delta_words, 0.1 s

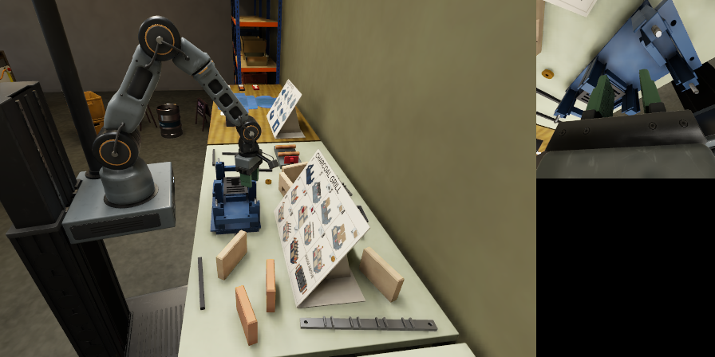R -56 513 855, 1 100 0, -44 1 -90, 38. Base. Camera 682, 1 51 86, 100 -2 0

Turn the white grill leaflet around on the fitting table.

R right 1 near 1 tipaway 0 B546498442
